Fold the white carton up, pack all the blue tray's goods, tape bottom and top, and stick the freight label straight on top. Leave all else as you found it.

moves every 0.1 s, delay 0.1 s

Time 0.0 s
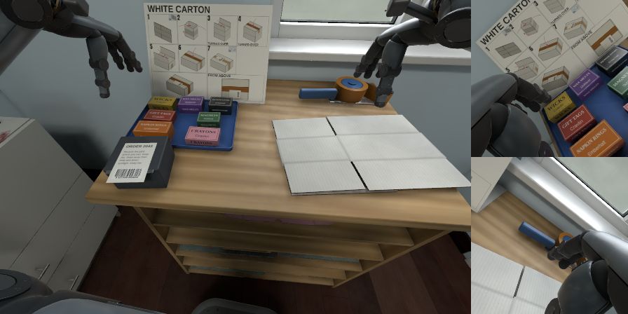C548 R572553347501600499517500599096t517487622i529606624m506607625r482607621e623535256 L437552356500600501484501401096t517513622i529394623m506393625r482393621e382558279

hold
R500498500 L500497500
R500491500e500491500 L500491500e500491500
R500483500e500482500 L500484500e500483499
R500477499e500477500 L500477499e500477500
R500474499e499477501 L500473499e500475501
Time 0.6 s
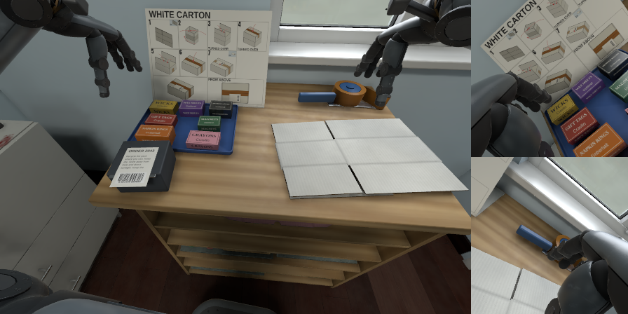C548 R572553347501600499517500599096t517487622i529606624m506607625r482607621e623535256 L437552356500600501484501401096t517513622i529394623m506393625r482393621e382558279

R500475500e499479501 L500476500e500477501
R500481500e500482501 L500481500e500482501
R500481500e500481500 L500480500e500481501
R500481500e500481500 L500481500e500481500
R500482500e500482500 L500482500e500482500
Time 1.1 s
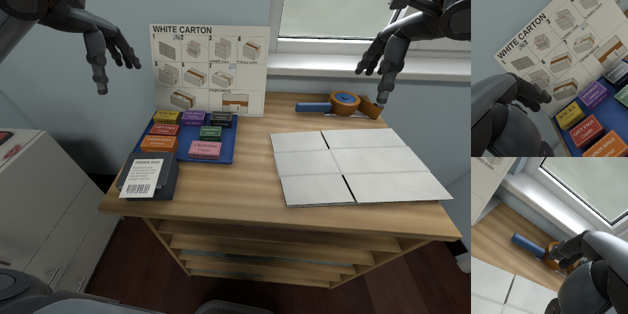C548 R572551347501600499517500599096t517487622i529606623m506607625r482607621e623535257 L437550356500600501484501401096t517513622i529394623m506393625r482393621e382557279

R500484500e501483500 L500484500e500484499
R500489500e501484498 L500490500e499487498
hold
hold
R500500500
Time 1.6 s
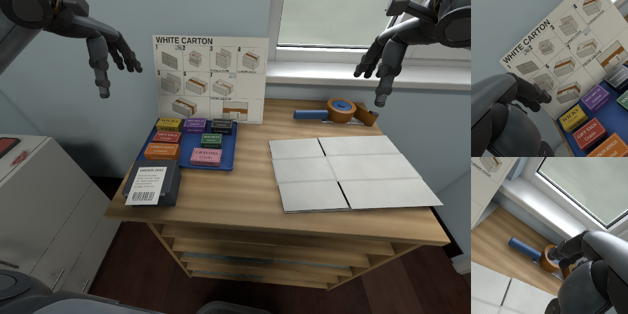C548 R572553347501600499517500599096t517487622i529606623m506607625r482607621e623535256 L437552356500600501484501401096t517513622i529394623m506393625r482393621e382558279

hold
hold
B497500499
B486500496
B470500491
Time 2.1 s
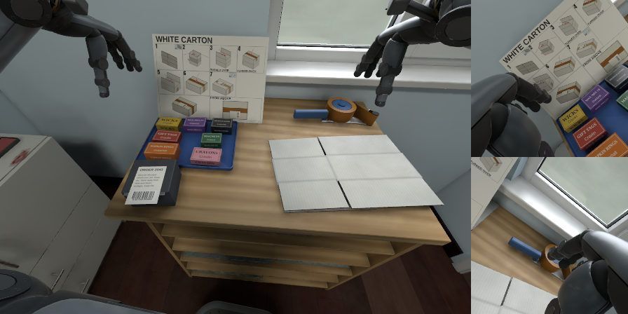C548 R572553347501600499517501599096t517487622i529606623m506607625r482607621e623535255 L437552356500600500484500401096t517513622i529394623m506393625r482393621e382557277

B457501487
B449501484
B447501485
B453501488
B464500490
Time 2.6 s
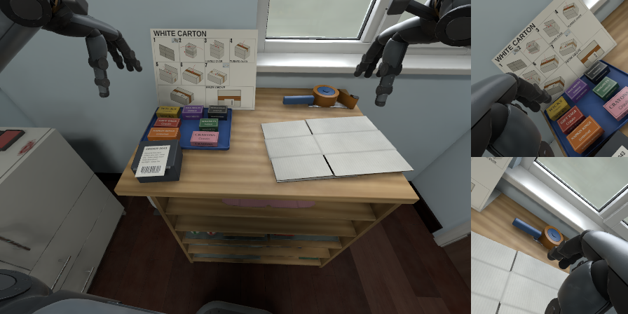C548 R572552348501600500517500599096t517487622i529606623m506607625r482607621e623535258 L437551356500600501484501401096t517513622i529394623m506393625r482393621e382558280

B478500495
hold
hold
hold
hold
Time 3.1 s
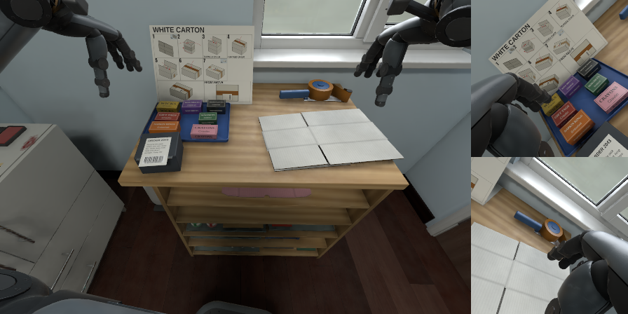C548 R572553347501600499517501599096t517487622i529606623m506607625r482607621e623535255 L437552356500600501484501401096t517513622i529394623m506393625r482393621e382557278

hold
R501502498t500502501i500498501m500498500r500498500 L507501499501502499500t500498501i500502501m500502500r500502500
R502507501501499500500t500507502i499493501m500492500r501492500 L517506503502504499500t500493502i499507501m500508500r501508500
R505513504501498500500t500511501i499489501m500488500r501488500 L530511508503507498500t500489501i499511501m500512500r501512500
R507516504502498500500t500511501i499488500m500488500r501489500 L543515510504510496500t500489501i499512500m500512500r501512500
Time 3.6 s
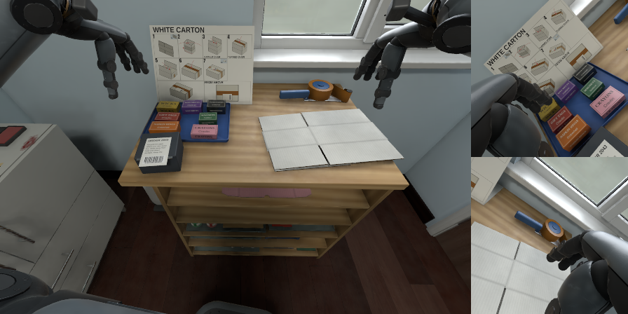C548 R573556348501600500515500599089t517494624i528598625m506600625r483599621e624536255 L444554358502600503478504402089t517506624i528402625m506400625r483401621e383559281

R507519503503497500500t500512500i499489500m500488500r501489500 L551517510504512495500t500488500i499511500m500512500r501512500
R507520503503497500500t500504500i500498500m500498500r501494500 L554518511505513495500t500489500i499512500m500512500r501512500
R508520504502497500500t500516501i499491501m500495500r500495500 L554518512506513495500t500488500i499512500m500512500r501512500
R507521504502497500500t500503500i500498500 L554518512506513494500t500488500i499512500m500512500r501512500
R507522504503497500500t500510500i500494500 L555519512505513494500t500489500i499512500m500512500r501512500
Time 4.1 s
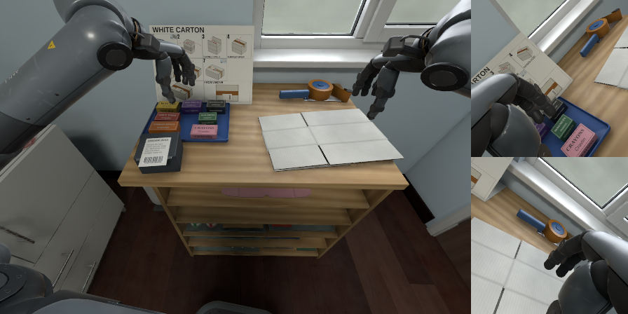C548 R577567350501600505510495599061t517510624i527586625m506589625r484588621e626538249 L473564365512599511457515411052t517488624i527420625m506419625r484420621e392566293

R508521503503497500500t500496499i500502499m500499500 L555519511505513494500t500490500i499512500m500512500r501512500
R508521503503497500500 L555519511506513494500t500491500i499512500m500512500r501512500
R508520504503497500500 L555518512506513494500t500491500i499510500m500512500r501511500
R507520504502497500500 L554519512506513495500t500490500i499506500m500505500r500505500
R507521504502497501500 L554519512506513495500t500499500i500502500m500501500r500504500
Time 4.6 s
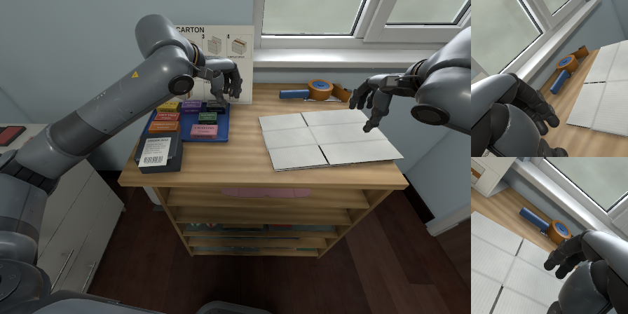C548 R581579352500599510503490599065t517507623i527588624m506588625r484588621e627541245 L506575372525596516437528428019t517472624i525437625m506437625r486437621e407576304

R508521504503497501500 L554519512506513494500t500492498i499507498m500503499
R508521503503497500500 L555519512506513494500t500498500i500501500m500502500
R508521503503497500500 L555519512506513494500t500496499i500502499m500501499
R508521504503497500500 L554519513506513494500t501489497i500505499m500503499
R508521504503497500500 L554519513505513495500t500499500i500499500m500501500
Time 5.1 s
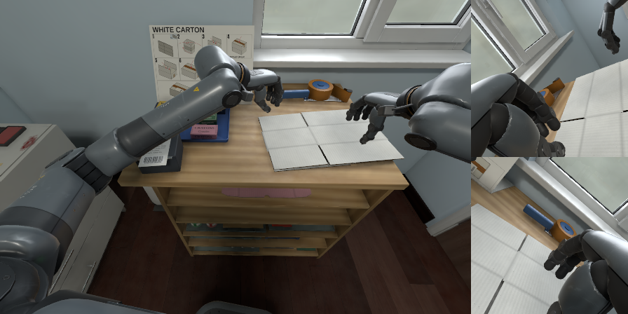C548 R585590354499599515498485599065t517506623i527588624m506588625r484588621e628544242 L533584378537592517425540447011t517467622i525441624m506438624r486438621e427582311

R507521504502496500500 L554519513505513495500t500494499i500502500m500502500
R507520504502496500500 L554519513506513494500t499505502i500496501m500499501
R507520504503497500500 L553519513506512494500i500497501
R507520503503498500500e501503497 L551518512505512495500
R507518503503498500500e501503498 L547516511505511495500
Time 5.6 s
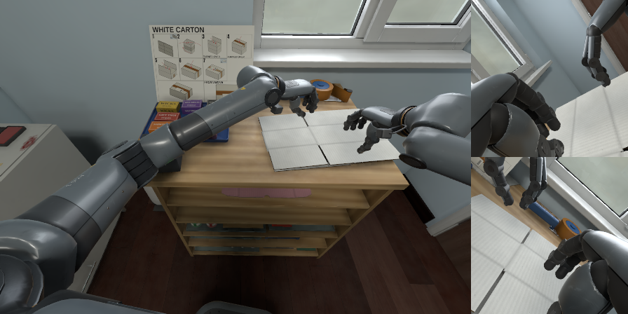C548 R589601357498598519491481598065t517506623i527588624m506588625r484588621e628547241 L562594385548587514419550470012t517468623i525439625m506439625r486438621e451579316

R505513502502498500500 L535511509504508496500
R503508501 L521507506503504497500
R500504500500499500500 L509504502
hold
L499499500500500500500
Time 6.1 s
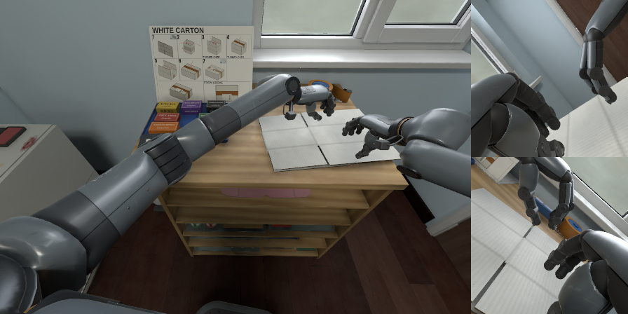C548 R590606357498598521489479597065t517506623i527588624m506588625r484588621e629549241 L573598387553584514419555479013t517468624i525439625m506439625r486438621e465576315

hold
hold
R500502500 L501503500
R500506500 L502508501
R500512501 L505514501
